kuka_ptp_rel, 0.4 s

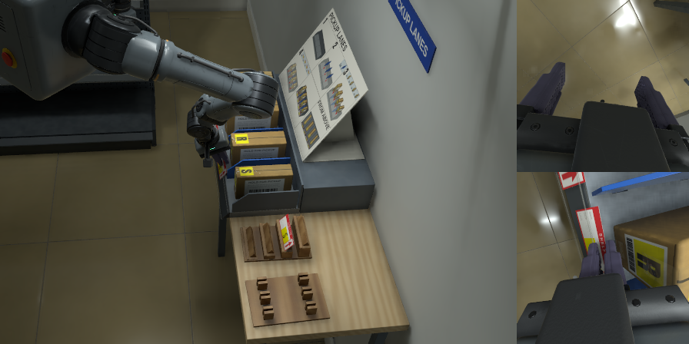R joints 60 44 -118 100 -26 -49 79, 407 -251 42, 40 -10 -91, 67 -64 37, 10. L joints 21 0 18 79 -35 -101 18, 537 316 154, 0 0 -100, 0 -100 0, 94. Torso joints 640. Base. Camera -671 -1137 1397, 58 40 -71, 62 -78 7

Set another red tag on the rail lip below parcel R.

R: PTP_REL {A1 0.73, A2 -0.30, A3 -1.18, A4 0.60, A5 0.46, A6 0.03, A7 0.56}
R: GRIP(23.5)
L: PTP_REL {A1 -0.01, A2 0.13, A3 -0.09, A4 -0.21, A5 0.02, A6 0.23, A7 0.04}
SET_torso({t1 1.3})
